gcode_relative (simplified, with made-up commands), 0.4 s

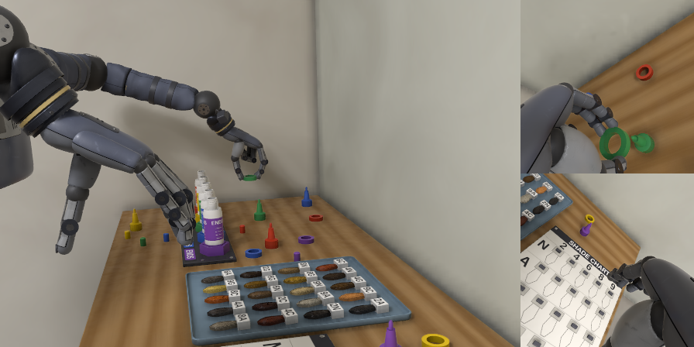R 406 -314 237, 0 0 -100, 96 30 0, 96, tips 15 -12 123, 21 106 124, 4 106 125, -13 107 122, -28 104 102. L 479 603 129, 0 1 -100, -94 -33 -1, 30, tips 15 -23 124, 24 -68 125, 6 -67 125, -10 -40 60, -21 -40 54. Base. Camera 573 -849 395, -5 98 -18, 100 4 -5

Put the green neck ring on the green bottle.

T2 G91 G1 X-58.0 Y-59.5 Z28.8 A-0.1 B-0.1 C8.8 S15.2
T2 M100 (thumb) -0.9 -0.2 -0.1
T2 M100 (ring) -0.9 -1.6 -3.0
T2 M100 (little) -0.6 -2.0 -1.6
